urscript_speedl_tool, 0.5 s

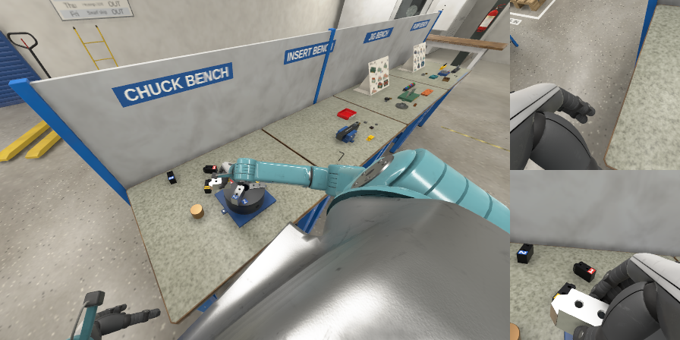R -142 547 446, -45 89 -6, -14 0 99, 27, tips 15 26 124, 21 68 125, 4 68 125. L -275 515 30, 41 84 36, 91 -42 -6, 96, tips 15 12 123, 21 -106 124, 4 -106 125. Base. Head -45 47. Camera 743, 0 73 69, 100 0 0

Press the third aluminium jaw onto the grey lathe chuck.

speedl(in_tool([-0.196, 0.054, -0.078, -0.01, 0.00, 0.02]), a=5) # right
rq_move(222) # right
set_thumb([0.000, 0.000, 0.000]) # right
set_index([0.000, 0.000, 0.000]) # right
set_middle([0.000, 0.000, 0.000]) # right
speedl(in_tool([0.000, 0.000, 0.000, 0.00, 0.00, 0.00]), a=5) # left
rq_move(0) # left
set_thumb([0.000, 0.000, 0.000]) # left
set_index([0.000, 0.000, 0.000]) # left
set_middle([0.000, 0.000, 0.000]) # left
set_base([0.000, 0.000, 0.000])
set_head([0.00, 0.00])
